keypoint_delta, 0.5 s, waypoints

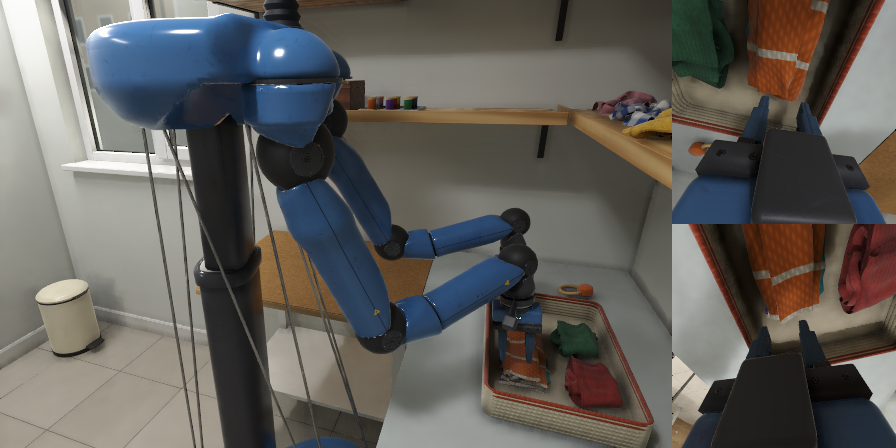R 388 588 742, 10 99 -3, 93 -11 -34, 42. L 477 588 975, 10 99 -3, -94 10 34, 42. Base. Camera 1460, -1 35 94, 100 2 0

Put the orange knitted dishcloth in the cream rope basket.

R500471500508508497547482482 L498471501508509496548483482 B500500499
